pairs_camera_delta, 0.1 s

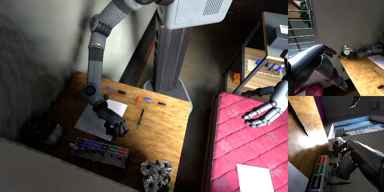R -120 179 663, 0 97 25, 90 10 -42, 8, tips 17 29 108, 25 64 109, 6 44 75, -13 41 66. L 364 35 541, -62 34 71, 34 -70 62, 96, tips 17 13 122, 29 -106 123, 6 -107 125, -18 -107 121. Base. Camera 754, -1 -51 -86

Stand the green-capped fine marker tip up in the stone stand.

R: position x=+15 y=-8 z=+9 rotation rx=+9.1 ry=+2.3 rz=-2.1 grip=+1 thumb thumb_x=+0 thumb_y=+0 thumb_z=+0 index index_x=+0 index_y=+0 index_z=+0 middle middle_x=+0 middle_y=+0 middle_z=+0 ring ring_x=+0 ring_y=+0 ring_z=+0 | L: position x=+0 y=+0 z=+0 rotation rx=+0.1 ry=+0.0 rz=+0.0 | base forward=+0 left=+0 turn_left=+0.0
